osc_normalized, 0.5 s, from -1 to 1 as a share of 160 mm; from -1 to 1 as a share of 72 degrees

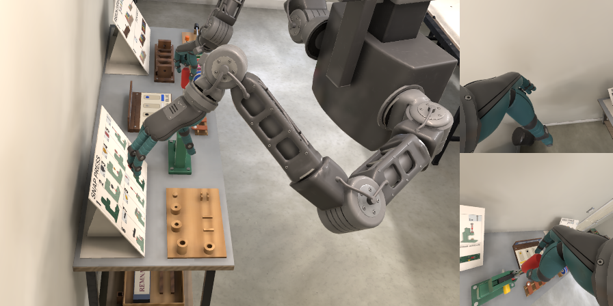R 311 -493 368, 0 -1 -100, 40 -92 1, 25, tips 15 19 125, 15 74 126, 6 43 74, -10 40 66. L 633 159 642, 0 0 -100, -100 0 0, 96, tips 15 12 123, 21 -106 124, 4 -106 125, -13 -107 122. Base. Camera 911 862 1319, -39 -65 -65, -90 42 12

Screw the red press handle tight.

[0.004, 0.000, 0.004, -0.001, 0.006, 0.762, 0.49, 0.000, 0.000, 0.000, 0.000, 0.000, 0.000, 0.000, 0.000, 0.000, 0.000, 0.000, 0.000, 0.000, 0.000, 0.000, 0.000, 0.000, 0.000, -1.00, 0.000, 0.000, 0.000, 0.000, 0.000, 0.000, 0.000, 0.000, 0.000, 0.000, 0.000, 0.000, 0.000, 0.000, 0.000]
